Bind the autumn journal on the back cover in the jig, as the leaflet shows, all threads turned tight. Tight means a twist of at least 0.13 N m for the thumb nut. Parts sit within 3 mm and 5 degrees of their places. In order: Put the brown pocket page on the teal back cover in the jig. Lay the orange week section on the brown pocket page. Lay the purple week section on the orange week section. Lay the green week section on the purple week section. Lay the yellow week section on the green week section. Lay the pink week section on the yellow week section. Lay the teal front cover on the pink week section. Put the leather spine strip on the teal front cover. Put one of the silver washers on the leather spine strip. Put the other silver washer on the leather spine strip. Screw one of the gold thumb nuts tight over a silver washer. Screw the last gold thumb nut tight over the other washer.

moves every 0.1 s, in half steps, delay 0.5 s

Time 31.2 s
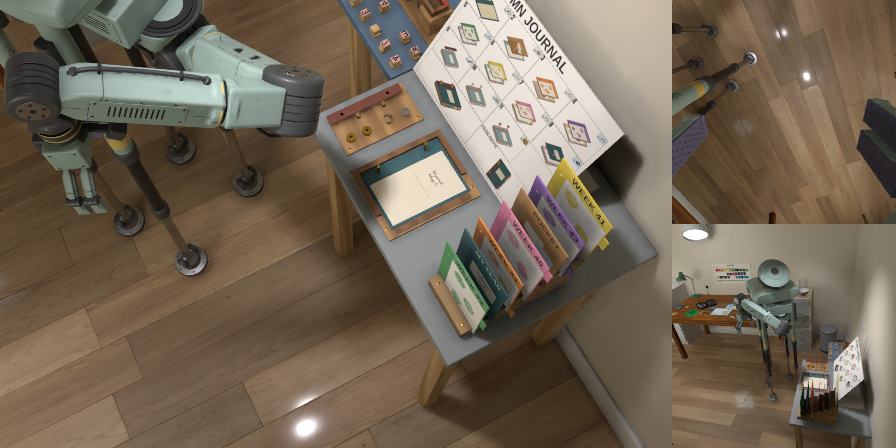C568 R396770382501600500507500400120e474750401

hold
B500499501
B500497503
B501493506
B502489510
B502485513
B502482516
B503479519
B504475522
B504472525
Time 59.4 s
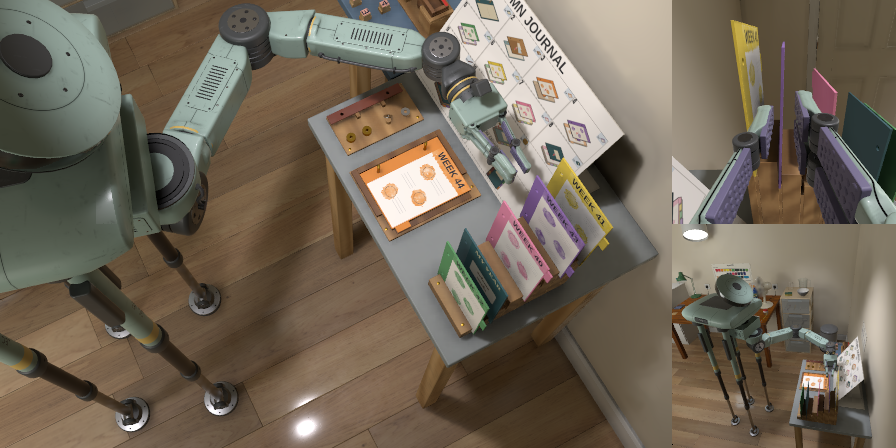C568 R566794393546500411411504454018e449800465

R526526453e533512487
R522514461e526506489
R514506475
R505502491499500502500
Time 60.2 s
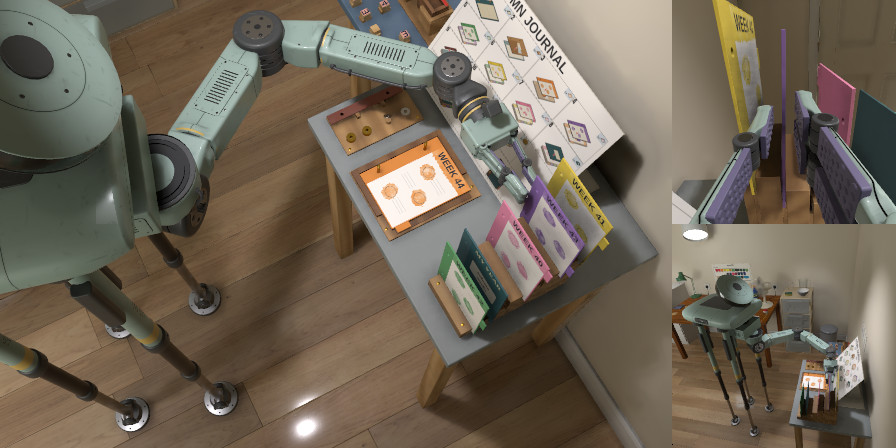C568 R571798384546500411411505454018e455802462

R500500500
hold
hold
hold
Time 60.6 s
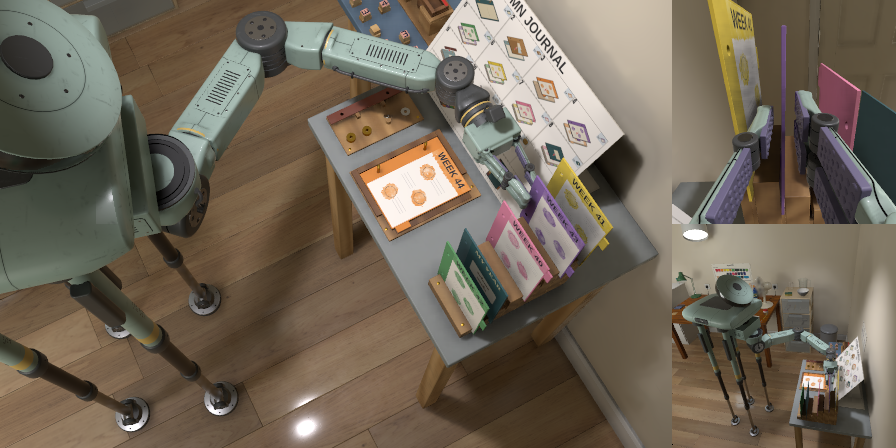C568 R571798384546500411411505454015e455802462

hold
hold
hold
R495480511
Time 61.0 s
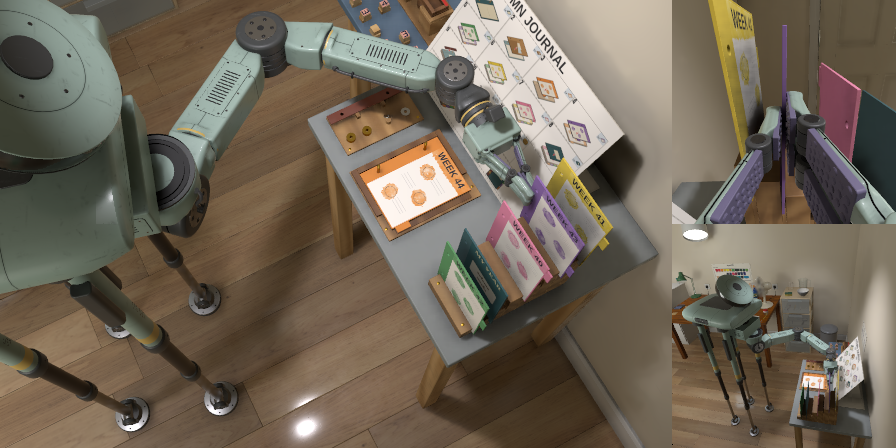C568 R571798384546500411411505454002e455802462

R486464525
R472462552
R459478576
R452490594e440494520
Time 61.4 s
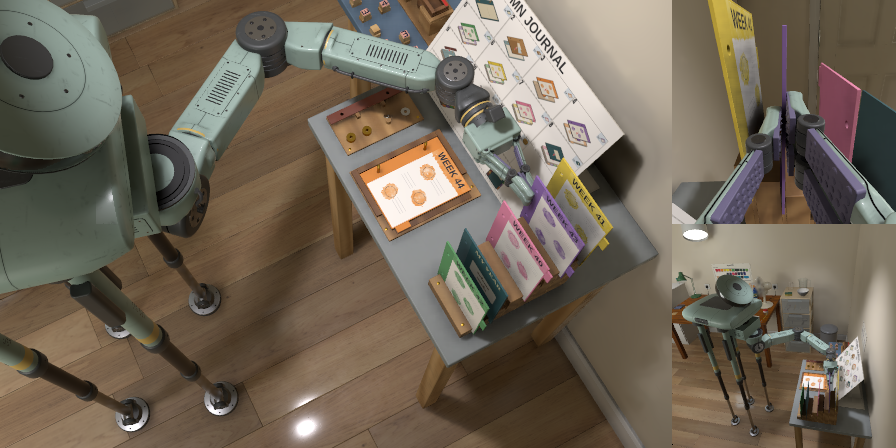C568 R571798384546500411411505454002e455802462

R447498601
R446502599499500502500
R447508595495500509500
R447530574487498530500e441494510
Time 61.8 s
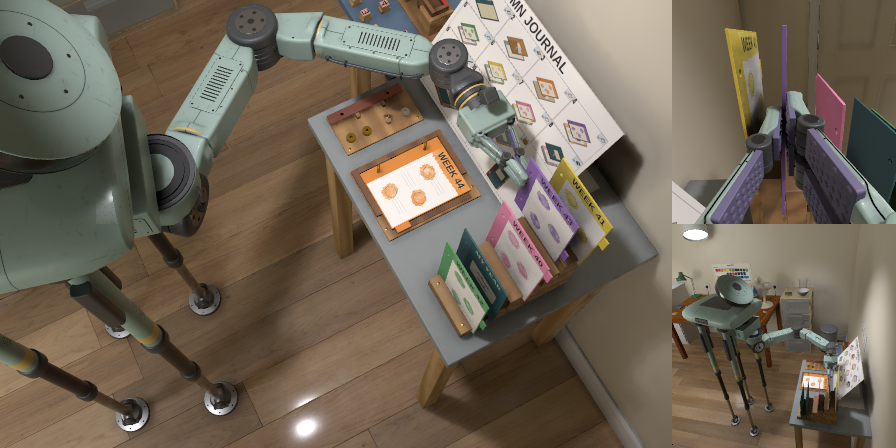C568 R566792394546500411411505454002e449799465

R447554551479494550500e439480509
R451566532476492562500e442472506
R453570524475494565500e451466504
R454572522474494567500
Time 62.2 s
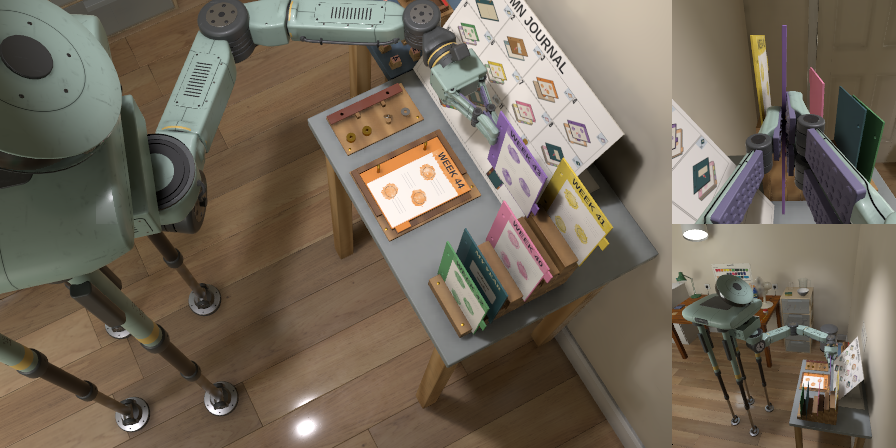C568 R554792415547500412412502453002e436799468

R453572524473492569500
R454568522474492567500
R455570520476492566500
R457572519477494564500e492460498
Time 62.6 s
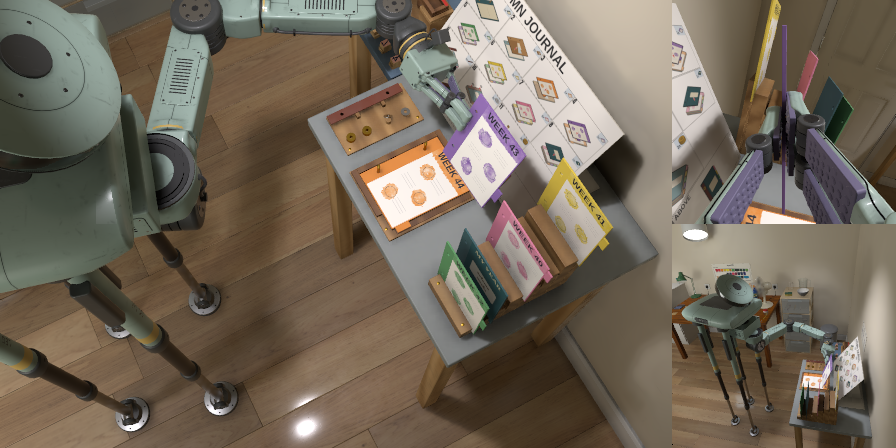C568 R544805423550506414422459452002e424794470

R460572517476494562500
R463574512477494558500
R468576509480494555500
R476566505485496544500
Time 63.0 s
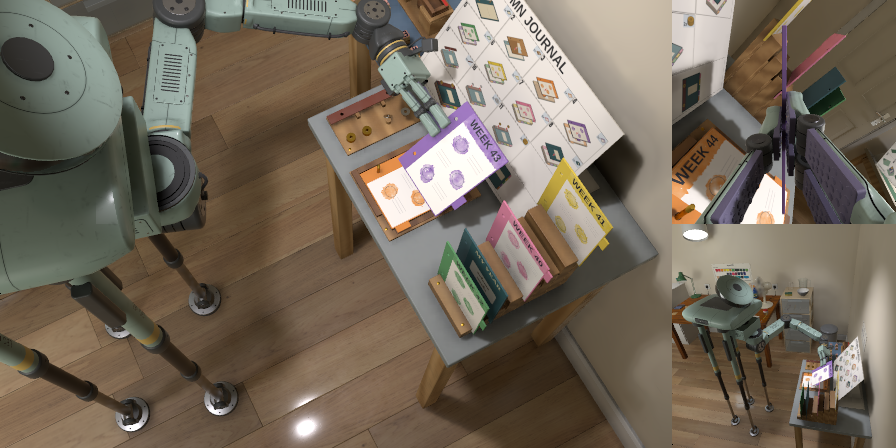C568 R534820428550514415456420460002e417787470

R480548503489496532500
R489528501494498519500
hold
hold
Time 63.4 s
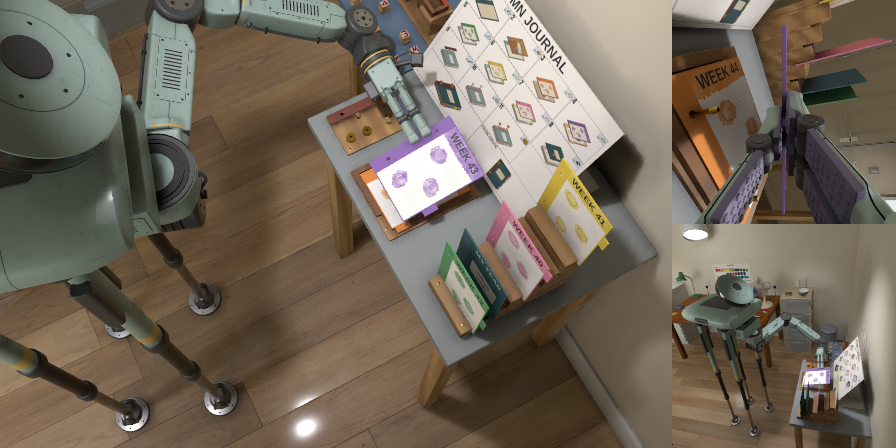C568 R526836431547521414496403474002e418783470

hold
R500506500
R501512498501500498500
R501514498
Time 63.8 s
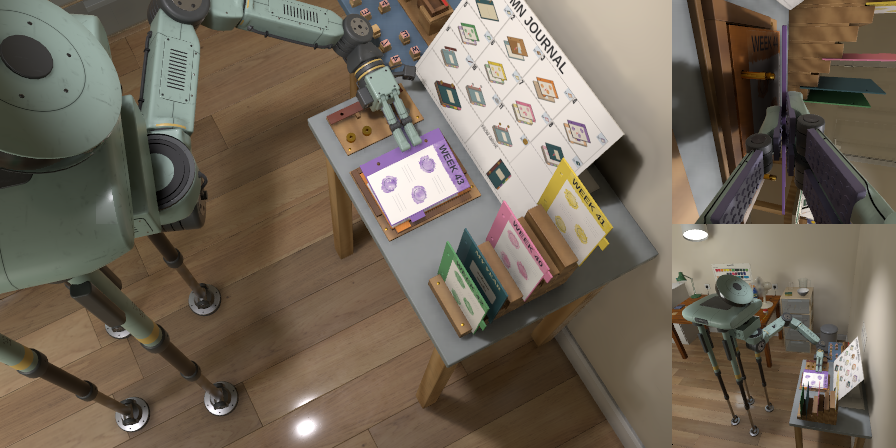C568 R524842431545524414512403479002e419783470

R500510500e500502500
R501506498e504494499
R501504496
R503502497
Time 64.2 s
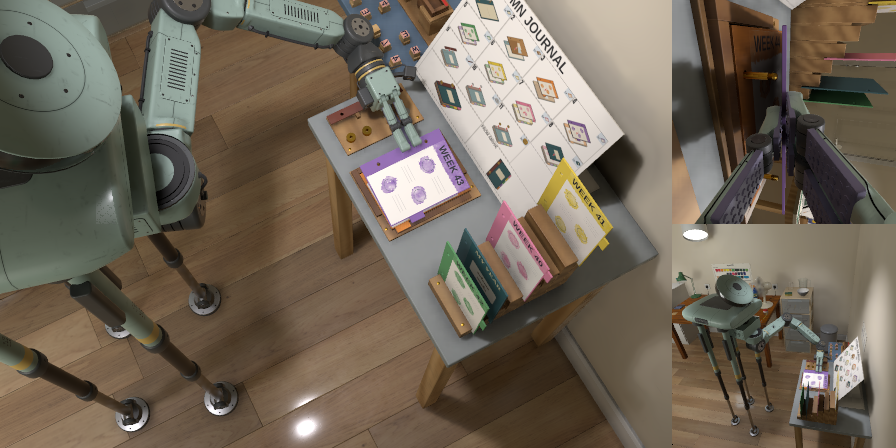C568 R524843431545523414511403479002e419784470

hold
hold
R501502496502498501500
hold
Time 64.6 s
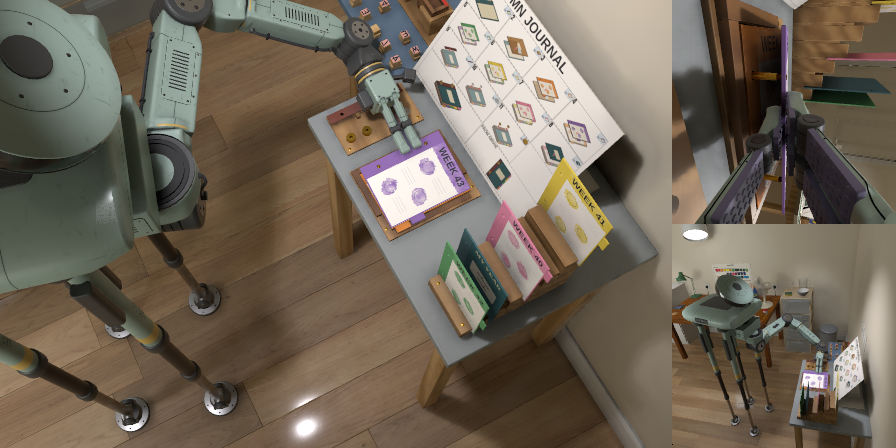C568 R524845431545523414510403480002e420785470

hold
R501500496502498501520
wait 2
R500500500
hold
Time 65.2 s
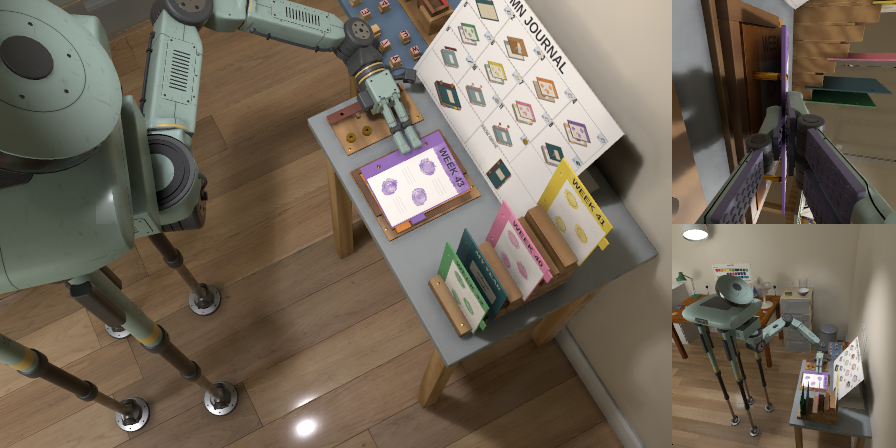C568 R524845431545523414511403480002e420785470

hold
R499500504
R492496514
R484488525501502496492
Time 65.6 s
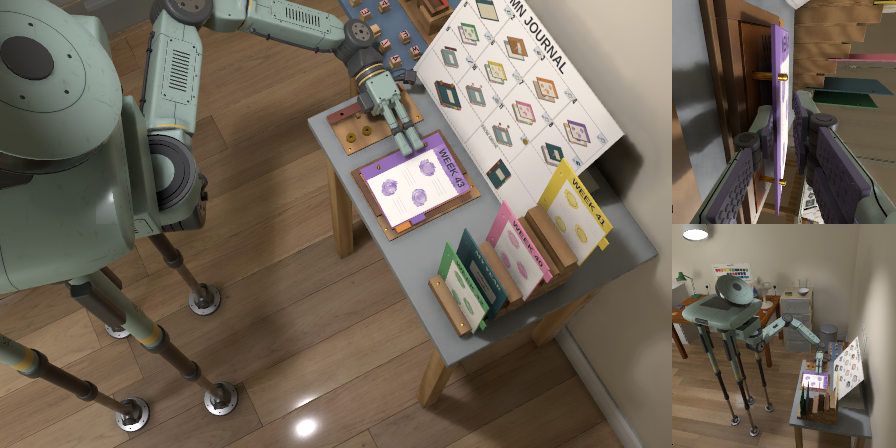C568 R524845430545524414511403479025e420784470

R481466522507502483500
R481446509512504466500
R482430484519508449500
R489430459524508438500e445506494
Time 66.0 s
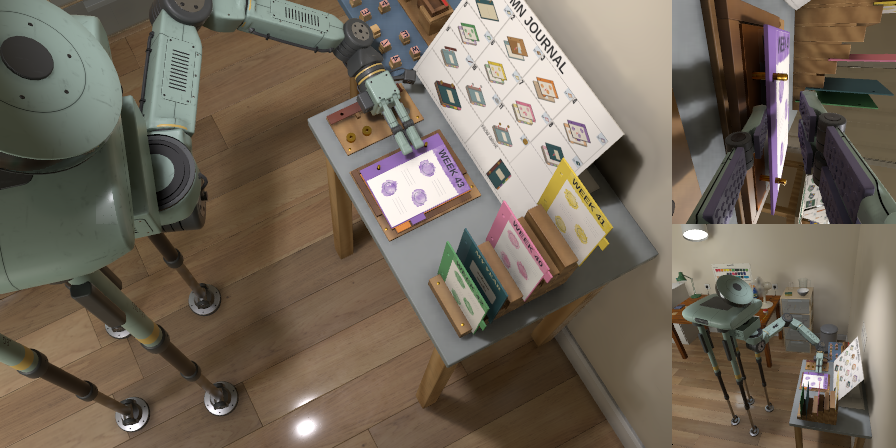C568 R524845432545524414511403479026e419784470

R504448428525508435500
R520470404525508435500
R527482387524510434500
R529484381524510432500e508580500
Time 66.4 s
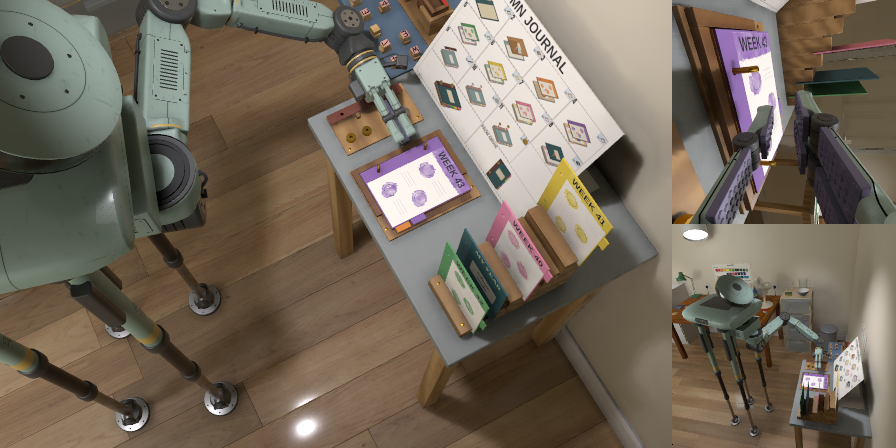C568 R520835433548521415489405471018e410783469

R529484381526508433500
R530486384525508435500
R528486383525508436500
R526488391522508438500
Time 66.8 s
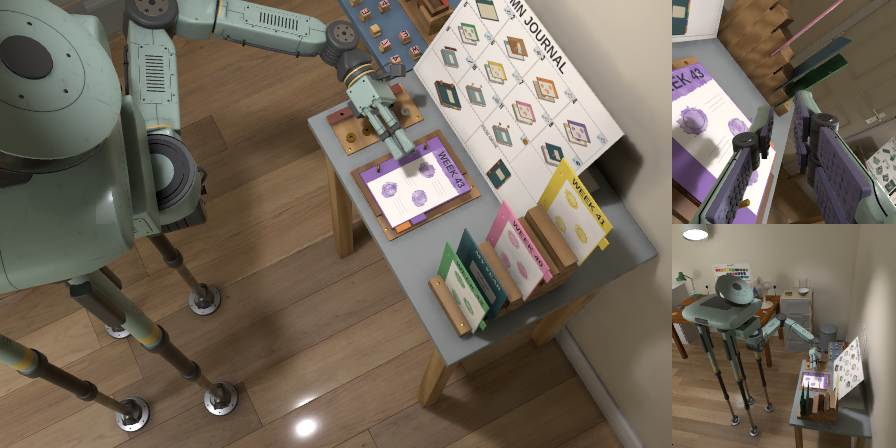C568 R522826415550513415445428457018e405793469

R521488406520506447500
R517492434513504464500e540536491
R508498465508502481500
hold
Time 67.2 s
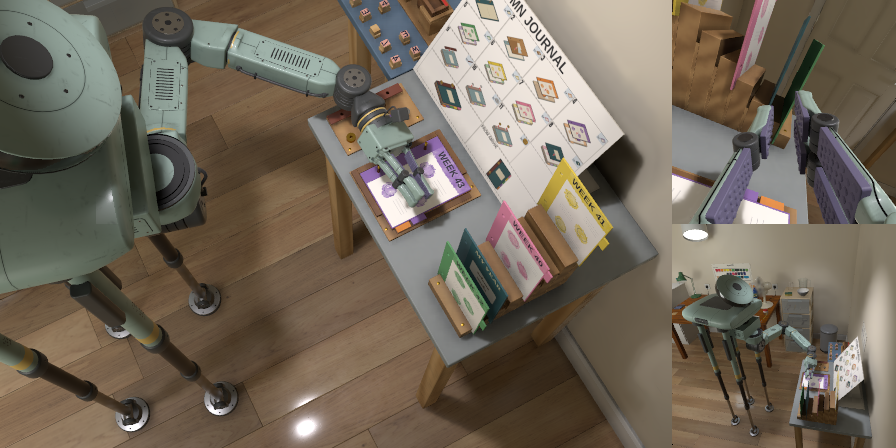C568 R528823390549505413417470452018e412809468

R501502498
hold
R503502497
R509514482
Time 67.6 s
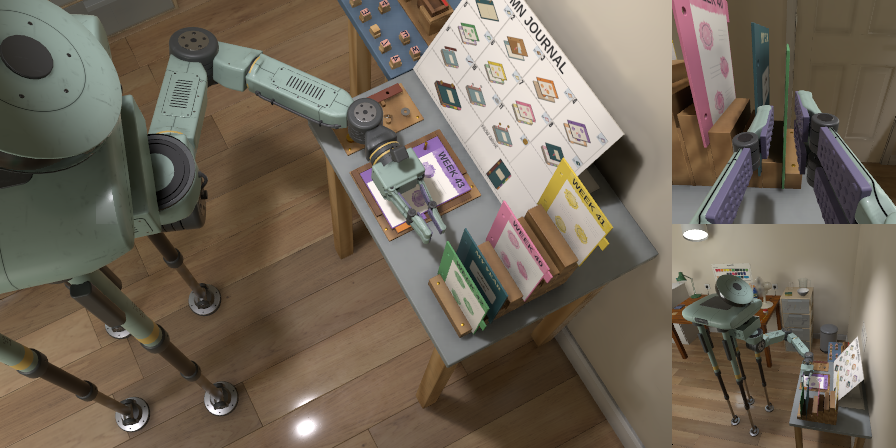C568 R532821376546500411411500454018e420818466

R518524466
R523524457
R522516461498502501500
R512508472
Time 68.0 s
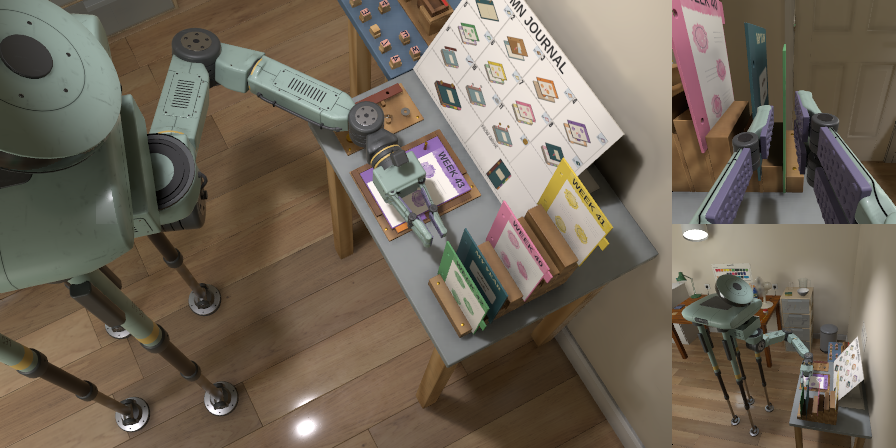C568 R532821375547500411411500453018e420818466

R505502489500500500500
hold
R499500502500500500482
R499500502500500500500
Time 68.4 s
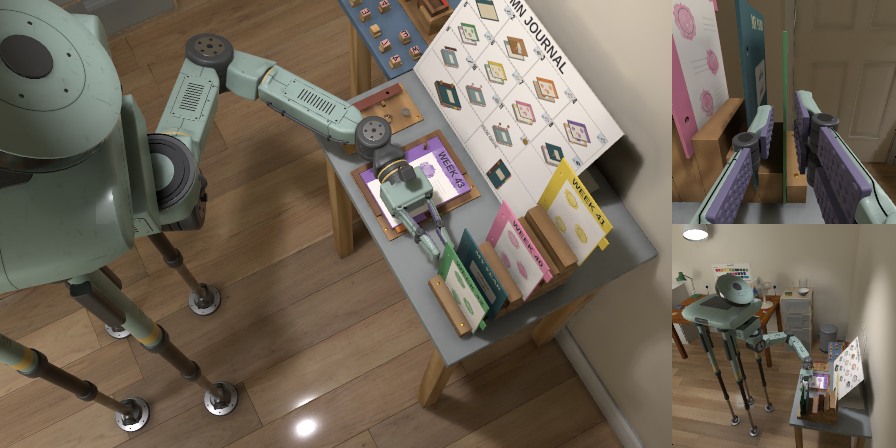C568 R536826367546500411411500454018e428822464

hold
hold
hold
hold
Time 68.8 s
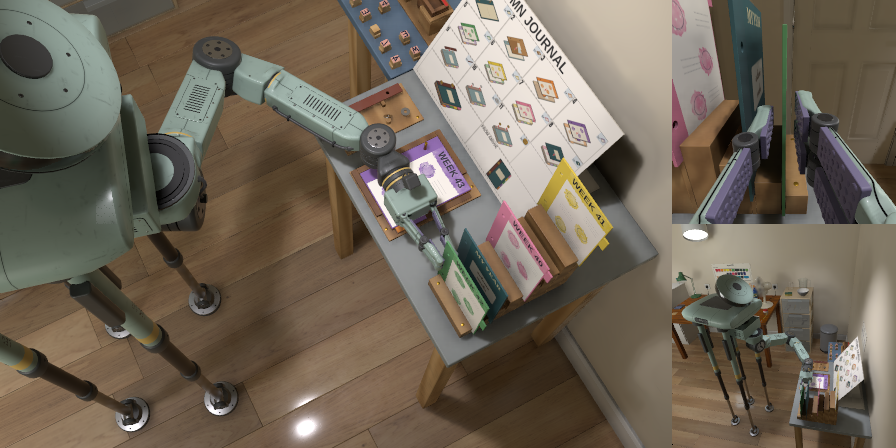C568 R536826366546499411411500454017e429823464

hold
hold
hold
hold
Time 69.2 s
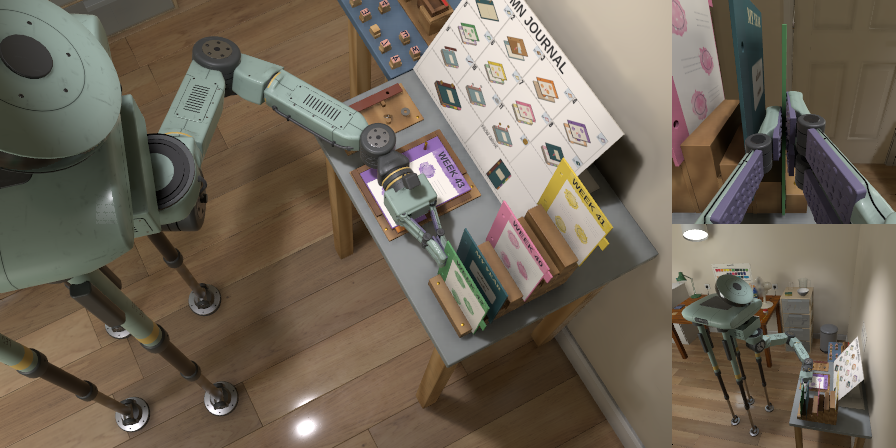C568 R536826366546500411411500454002e429823464

R494480513
R485460529
R468462559
R454480585e421480508
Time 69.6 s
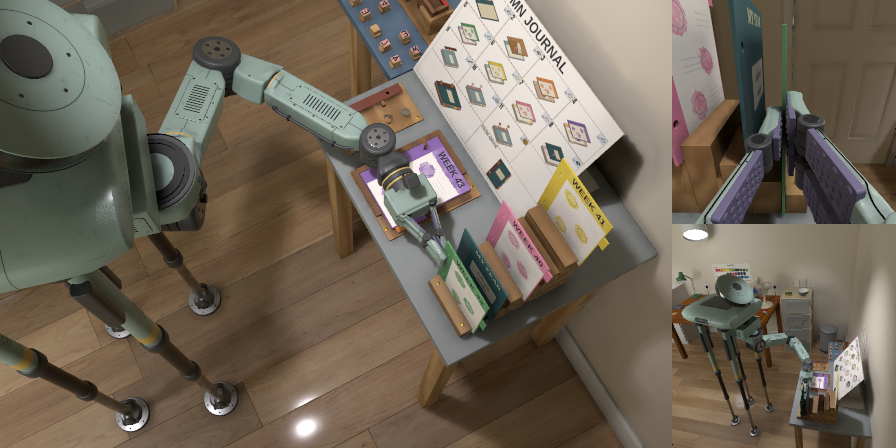C568 R536826366546500411411500454002e429823464

R447492603
R443498608499500502500
R447502610495500509500
R456506606492500521500e438474497
R476512589481496542500e463448506
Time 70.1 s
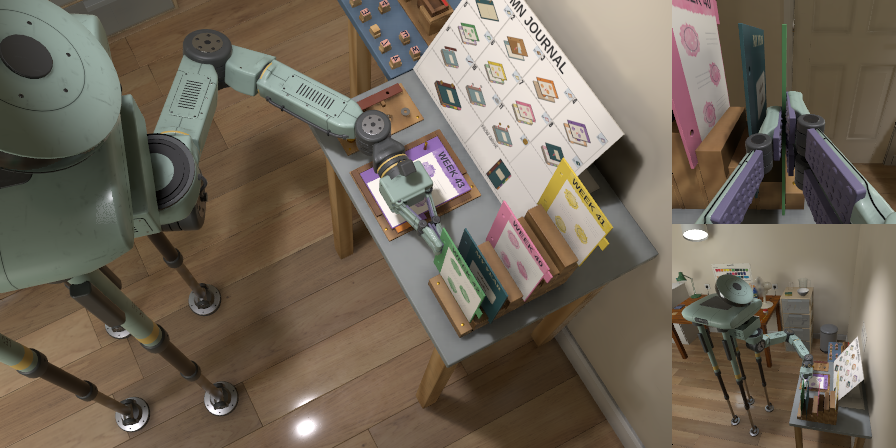C568 R532820375546500411411500454002e418818466

R496516570474494561500
R508518559470492573500
R509518555472492573500
R508518557472490573500
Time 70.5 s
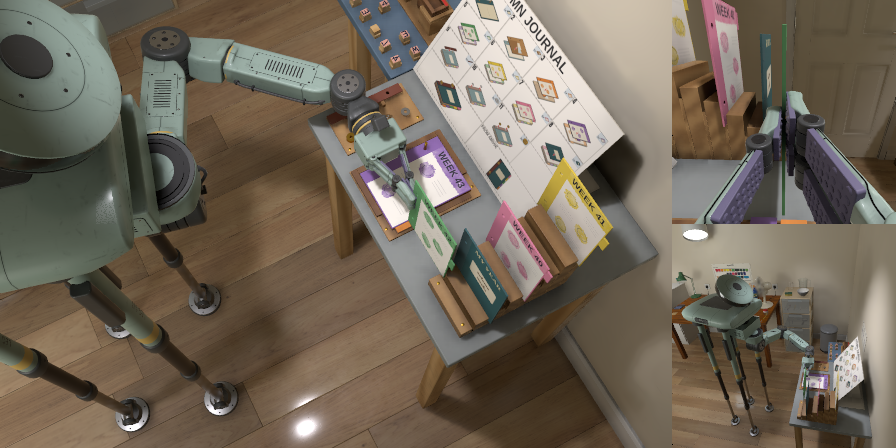C568 R521819397547500412412495453002e402814465

R508520557470492573500e529422508
R510524553471492571500
R508532550473492571500
R509548542475492564500
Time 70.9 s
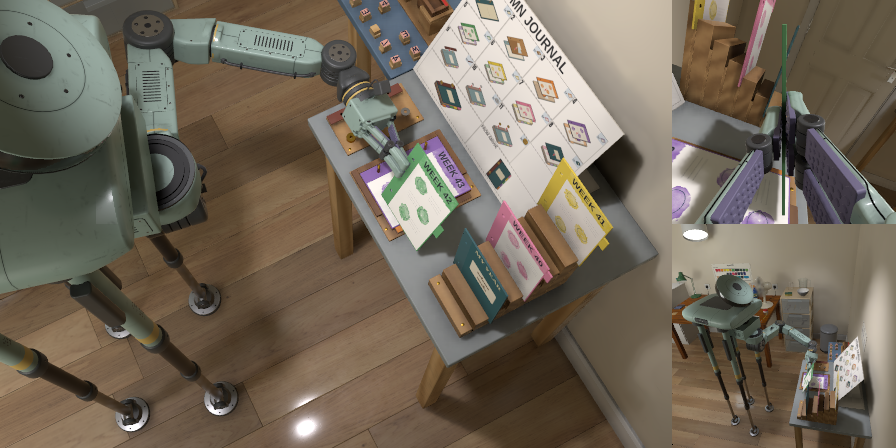C568 R520823412549506413426450454002e401799468

R510564536477492558500
R511566526482494547500e551494503
R509558519487496538500
R505534510492498521500
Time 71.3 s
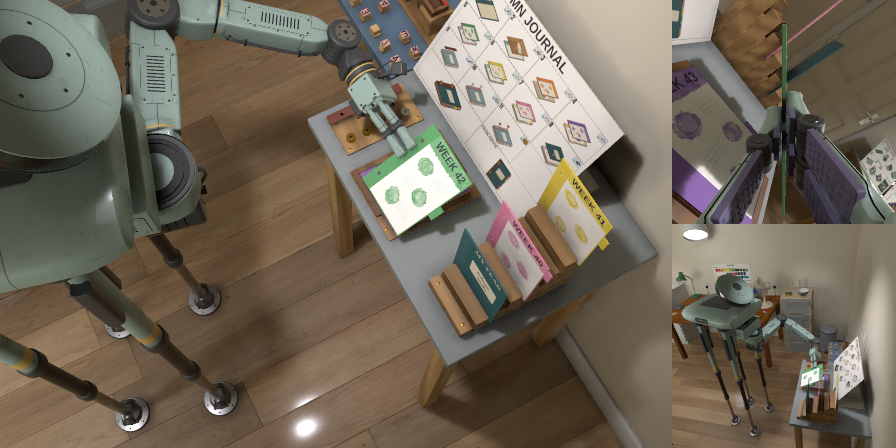C568 R522827423549515414466413466002e408785469

hold
hold
hold
R498504499502500499500
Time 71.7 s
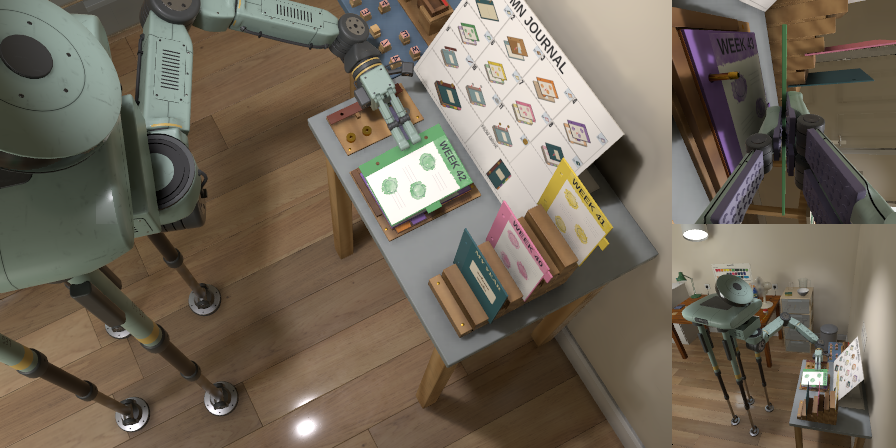C568 R524840430546520414504402479002e419784470

R499508498
R499510498
R500512500
hold
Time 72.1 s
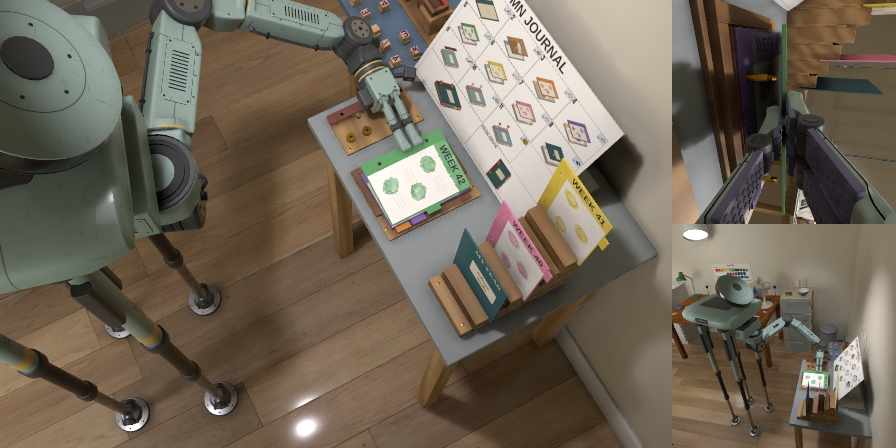C568 R524843431545521413510402482002e419784470

hold
hold
R500502500502498501514
hold
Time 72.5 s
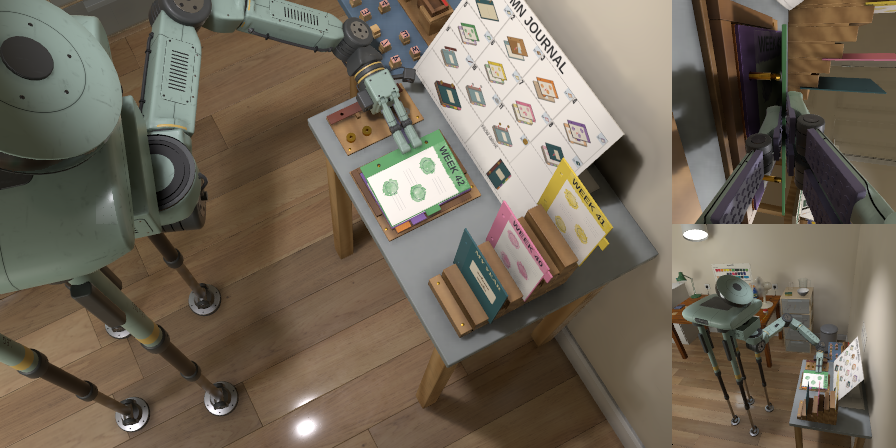C568 R524844431546521414509402481002e419786470

R500500500502500501500
hold
R499498502
R492496514
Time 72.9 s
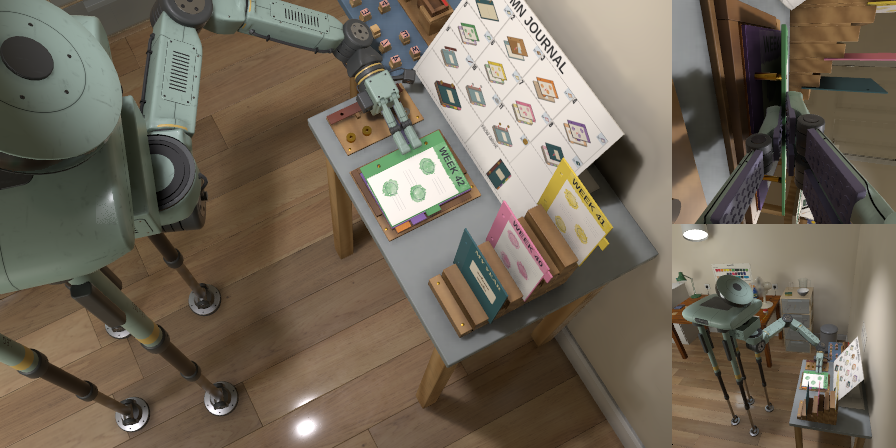C568 R524845431546521413509402481002e419786470

R488488526501500496500
R497466530507502483500
R514442523513504468497
R535422510518506451497e500496500
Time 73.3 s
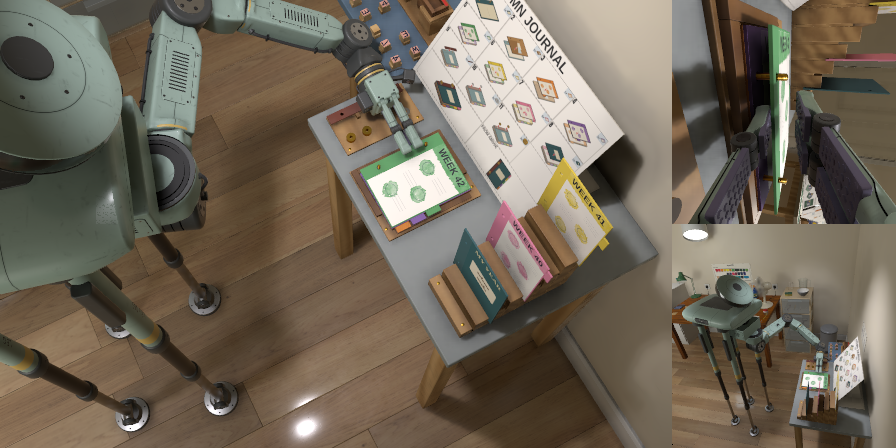C568 R524845431546522414510402480020e419786470

R552410494524508440500e506504502
R566416467524508440500e520514502
R575424445523506442500
R576434433520506445500
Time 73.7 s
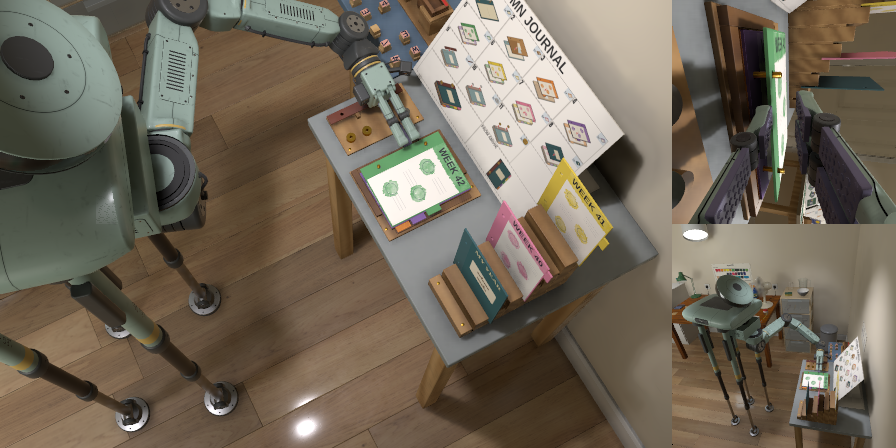C568 R523840436547521414502403477020e417785470

R577434435520506447500
R578432431520506445500
R578434433520506447500e564516494
R578434433520506447500
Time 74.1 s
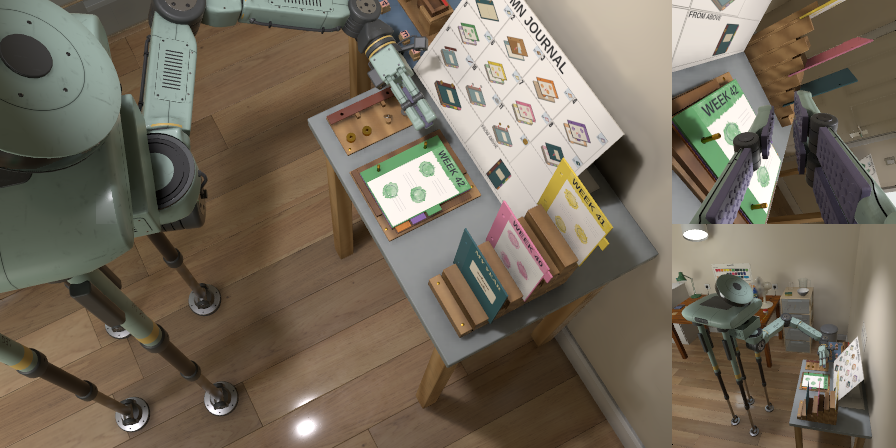C568 R535822432549515414462415463017e421787470

R578434431520504445500
R575438435520504447500
R573440436519504449500
R556452450516504461500
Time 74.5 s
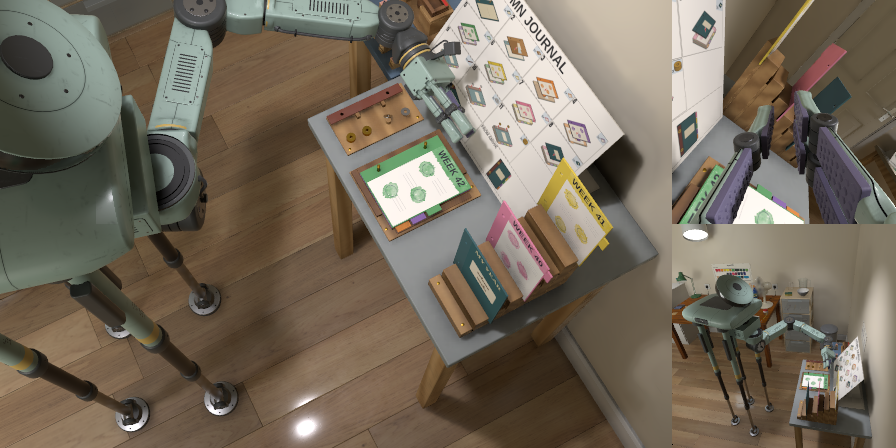C568 R551808418549509413431443455017e433791469

R542464462511502470500e549500481
R522482481504500485500
R509494492
hold
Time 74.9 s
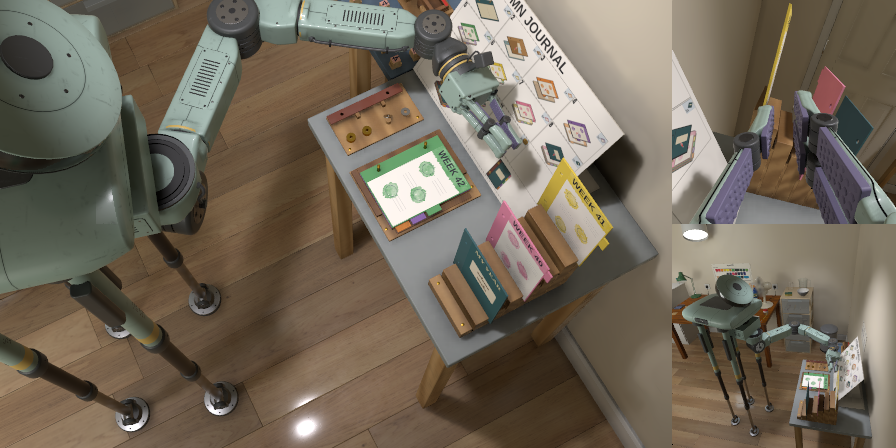C568 R567795404547503412414480453017e450795465

hold
R511514484
R520526466
R526528455
